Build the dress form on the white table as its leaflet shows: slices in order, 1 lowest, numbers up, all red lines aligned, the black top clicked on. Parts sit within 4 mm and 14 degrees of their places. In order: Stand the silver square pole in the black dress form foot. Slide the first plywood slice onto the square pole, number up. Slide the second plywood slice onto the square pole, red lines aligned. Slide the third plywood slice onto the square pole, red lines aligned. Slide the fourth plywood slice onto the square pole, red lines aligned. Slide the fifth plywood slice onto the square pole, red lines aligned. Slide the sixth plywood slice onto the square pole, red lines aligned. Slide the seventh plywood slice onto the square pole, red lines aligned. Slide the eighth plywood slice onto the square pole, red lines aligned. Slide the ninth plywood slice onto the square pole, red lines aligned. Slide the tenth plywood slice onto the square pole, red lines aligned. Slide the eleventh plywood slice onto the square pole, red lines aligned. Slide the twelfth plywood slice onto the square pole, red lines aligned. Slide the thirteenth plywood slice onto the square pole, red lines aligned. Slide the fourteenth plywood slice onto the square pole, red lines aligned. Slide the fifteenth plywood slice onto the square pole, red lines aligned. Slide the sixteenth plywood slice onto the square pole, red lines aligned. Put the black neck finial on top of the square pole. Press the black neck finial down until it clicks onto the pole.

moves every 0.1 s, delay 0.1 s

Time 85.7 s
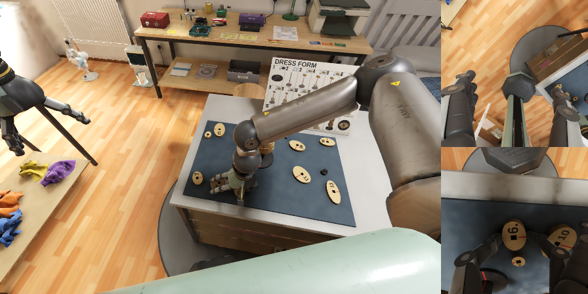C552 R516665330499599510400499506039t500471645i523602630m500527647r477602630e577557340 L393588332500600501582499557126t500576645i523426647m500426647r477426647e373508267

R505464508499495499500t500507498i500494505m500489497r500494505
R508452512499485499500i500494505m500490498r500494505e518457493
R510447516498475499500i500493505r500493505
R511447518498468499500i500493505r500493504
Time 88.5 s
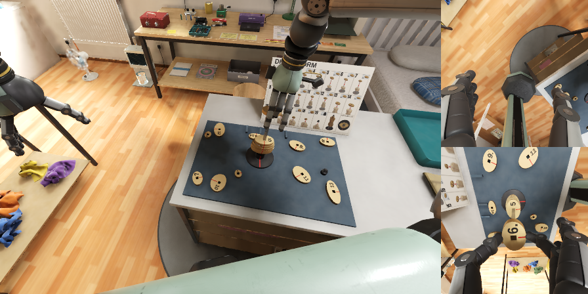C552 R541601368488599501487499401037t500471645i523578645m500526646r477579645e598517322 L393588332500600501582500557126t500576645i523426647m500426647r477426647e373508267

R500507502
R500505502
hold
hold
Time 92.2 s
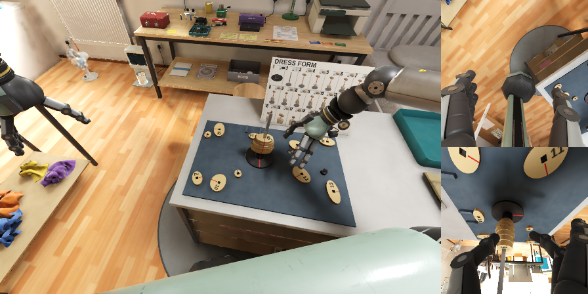C552 R564635356450586504508509401052t500464645i523598633m500534647r477599632e632549296 L393587332500600501582500557126t500576645i523426647m500426647r477426647e373508267

R485511460510473489500i500504496
R462511465510470489500r500504496
R448511476509469489500
R443511486508470490500i500501499
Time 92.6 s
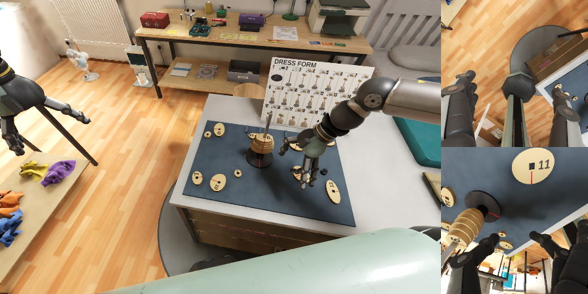C552 R552639341463593500550519416052t500464645i523601630m500534647r477600632e629548302 L393588333499600501582500557126t500576645i523426647m500426647r477426647e373508268

R441510493507469490500r500504496e459483551
R440509498506469491500r500504496e449480553
R440510501505469491500i500501500e437483551
R440510503504469491500e430487545
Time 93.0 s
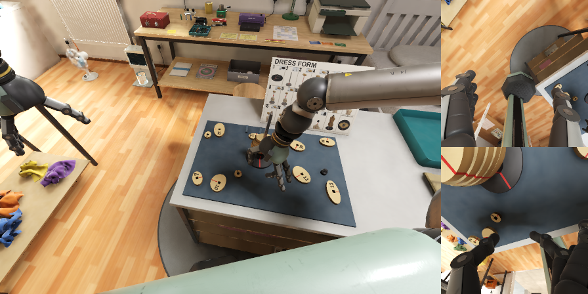C552 R526643338479598495585516450052t500464645i523603629m500534647r477599632e603541327 L393588332499600501582500557126t500576645i523426647m500426647r477426647e373508267

R440510505502469492500e425488536
R439511506501468492500
R440512507500470493500
R438513507499472494500
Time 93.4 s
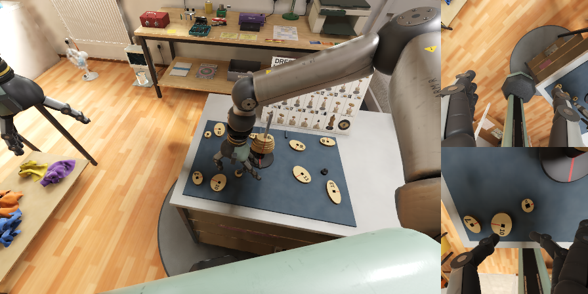C552 R504646340492599491599507490052t500464645i523603629m500534647r477599632e576539339 L393587332500600501582500557126t500576645i523426647m500426647r477426647e374508267

R442516506499479496500
R446518505500487497500
R461520504500494499500
R477519504500498500500
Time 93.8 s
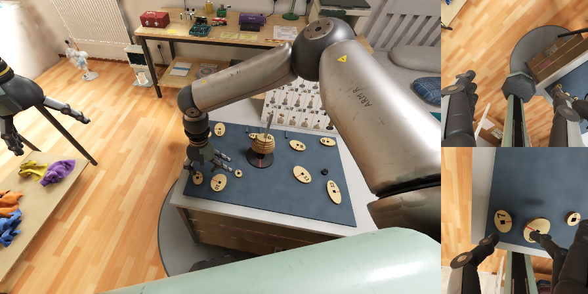C552 R480653341501599489598501517052t500464645i523603629m500534647r477599632e543543341 L393587332500600501582499557126t500576645i523426647m500426647r477426647e374508267

R491512503
R497505502
hold
hold
